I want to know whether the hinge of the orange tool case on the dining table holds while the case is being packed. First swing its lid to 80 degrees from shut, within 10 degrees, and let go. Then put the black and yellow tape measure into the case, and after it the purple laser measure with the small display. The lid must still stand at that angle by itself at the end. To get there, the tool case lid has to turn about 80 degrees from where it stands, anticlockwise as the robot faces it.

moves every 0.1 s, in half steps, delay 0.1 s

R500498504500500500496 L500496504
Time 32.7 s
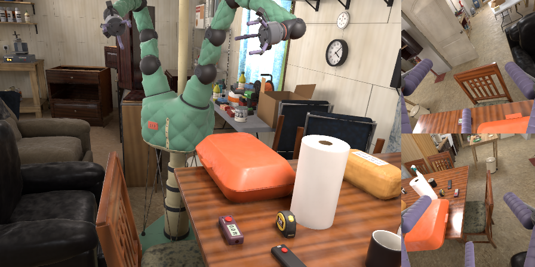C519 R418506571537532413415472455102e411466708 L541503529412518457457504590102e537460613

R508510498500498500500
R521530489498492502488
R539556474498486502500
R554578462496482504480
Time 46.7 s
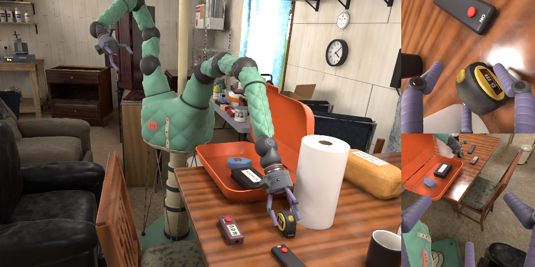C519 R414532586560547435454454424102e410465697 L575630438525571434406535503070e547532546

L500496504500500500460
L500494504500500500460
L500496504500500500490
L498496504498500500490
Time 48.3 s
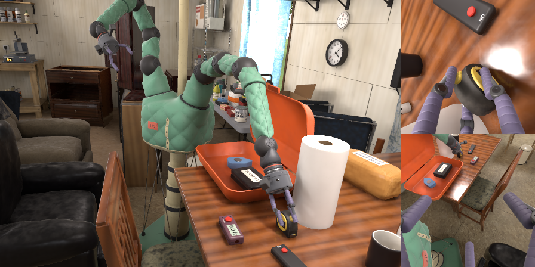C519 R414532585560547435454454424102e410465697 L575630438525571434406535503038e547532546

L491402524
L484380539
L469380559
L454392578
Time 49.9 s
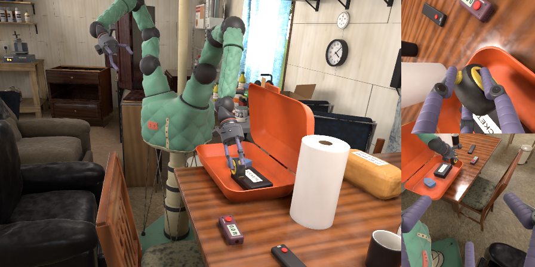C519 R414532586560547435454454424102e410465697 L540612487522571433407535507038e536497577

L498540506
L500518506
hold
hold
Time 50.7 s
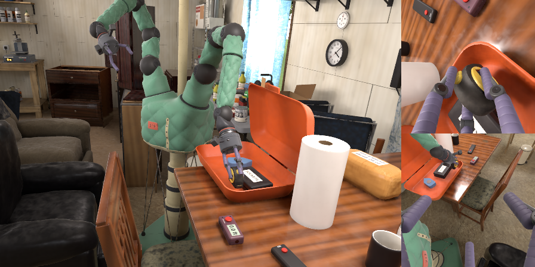C519 R414532585560547435454454424102e410465697 L540618487522571433407535507038e536501575

L502538504
L502540504
L502540504
L502536502498500500514
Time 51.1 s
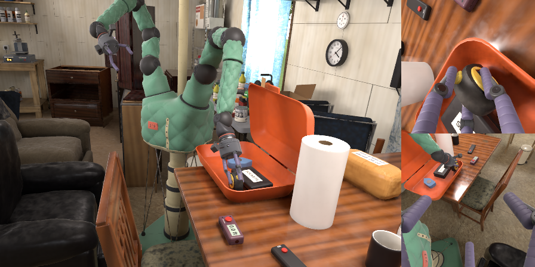C519 R414532585560547435454454424102e410465697 L540624487522571433407535507038e536505573

L500526504
hold
hold
hold
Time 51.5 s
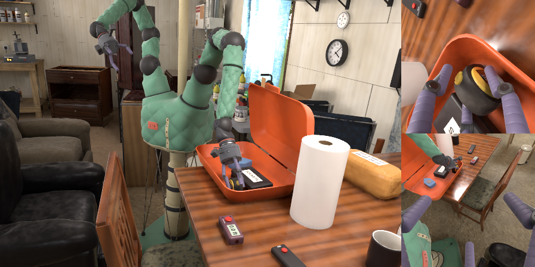C519 R414532586560547435454454424102e410465697 L541629487522570432407535507052e536510571

hold
L500472506
L498444510
L495410512
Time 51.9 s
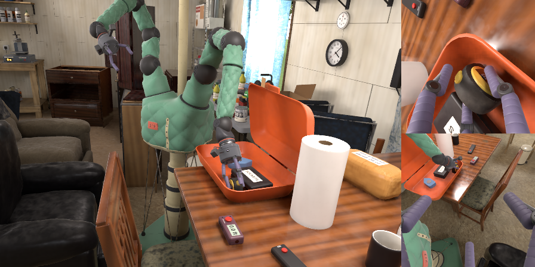C519 R414532585560547435454454424102e410465697 L541627487522570432407535507052e536509571

L492398508500502500507
L483414473
L475442435502504500514
L469480397502506500500
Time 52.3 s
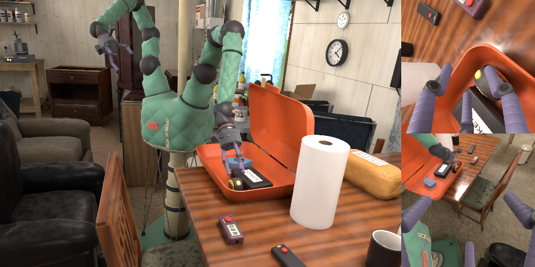C519 R414532586560547435454454424102e410465697 L538612485521570432407536508053e535498575

L465506376502506500520
L464522370500506500500
L464524370500506500505
L464524374498506500500
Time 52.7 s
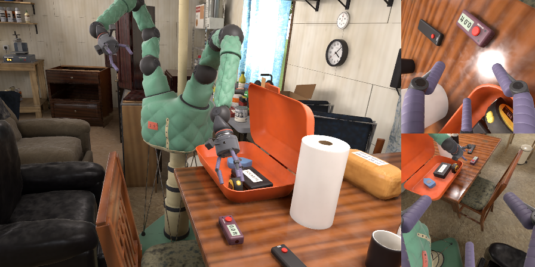C519 R414532585560547435454454424102e410465697 L533614463519571432407535511079e532505562

L465522382498506502503
L470520403498506502500
L477512425
L486506455
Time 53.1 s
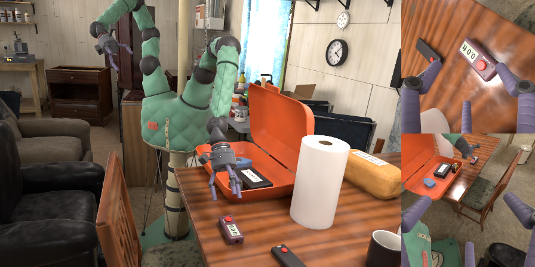C519 R414532585560547435454454424102e410465697 L528619446516571432407535514082e529515550

hold
hold
hold
L500496502
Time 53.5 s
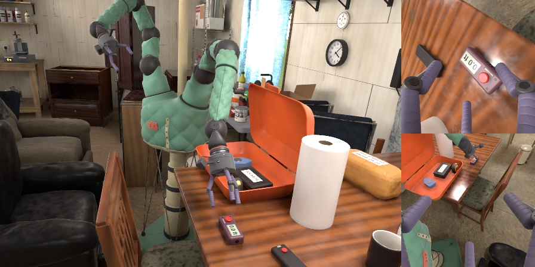C519 R414532586560547435454454424102e410465697 L527619443516571431407535514082e528516549

hold
L502504496
L505520486500500498500
L507538476
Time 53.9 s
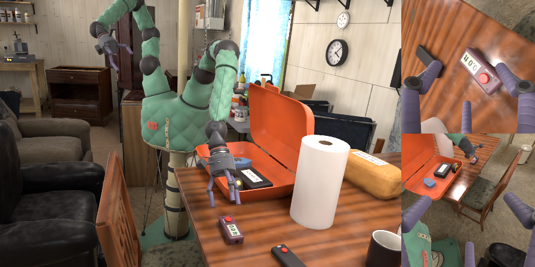C519 R414532586560547435454454424102e410465697 L528620442516571431407535514082e528518548

L509552468
L509556466
L509550466
L507544470
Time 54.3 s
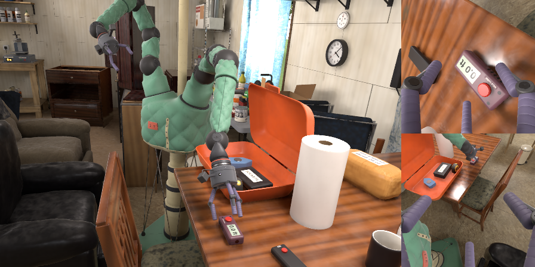C519 R414532585560547435454454424102e410465697 L530630436517571432408535514082e527528543

L507536474
L505528482
L502514490
hold
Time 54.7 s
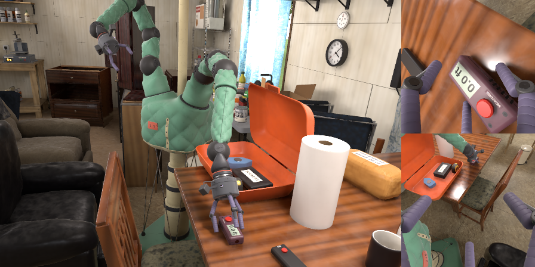C519 R414532585560547435454454424102e410465697 L531635432517571432408535514082e527535540

hold
L500494502498500500460
L500494502500500500460
L500496502500500500460
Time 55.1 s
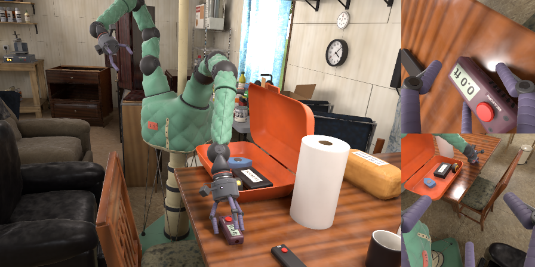C519 R414532586560547435454454424102e410465697 L531636432517571431408536514082e527536540

L500496504
hold
L500494504500500500460
L500494504500500500460
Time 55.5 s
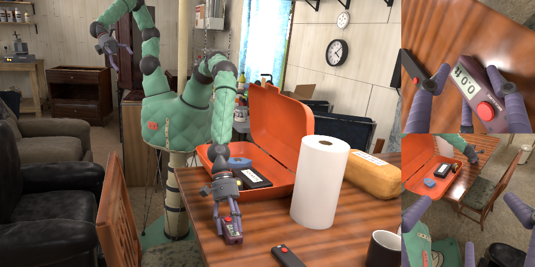C519 R414532585560547435454454424102e410465697 L531636432517571432408535515054e527536540

L500494502498500500490
L500494504498500500490
L500494504500500500490
hold
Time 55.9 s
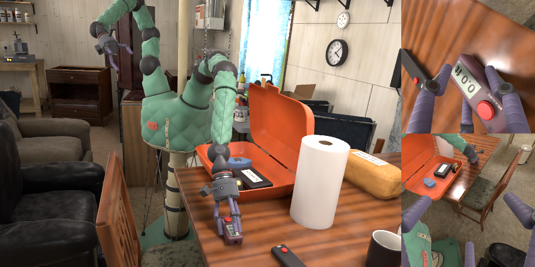C519 R414532585560547435454454424102e410465697 L531636432517571431408535514053e527536540

hold
hold
hold
hold
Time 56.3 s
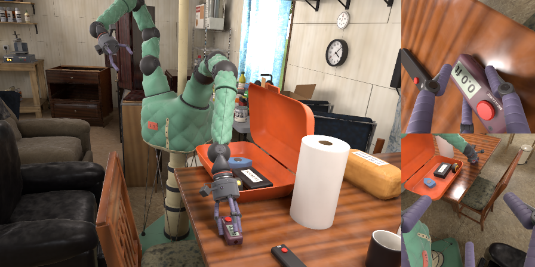C519 R414532585560547435454454424102e410465697 L531636432516571432408535515053e527536540

hold
hold
L498470510
L497444516
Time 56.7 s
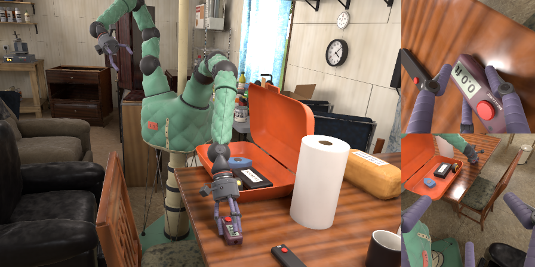C519 R414532585560547435454454424102e410465697 L531635432516571432408535515053e527535540

L497408526
L496388540
L497384564
L496396588500502500500
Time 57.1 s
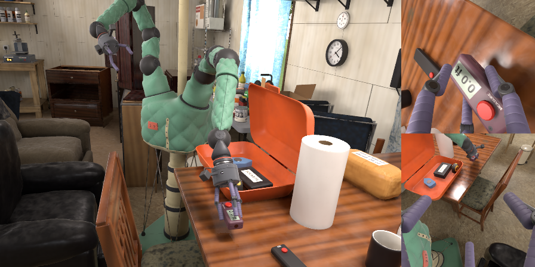C519 R414532585560547435454454424102e410465697 L530619437517571431408536514053e529519545

L499426614
L500456630500504500500
L502478642
L502490646502504500500
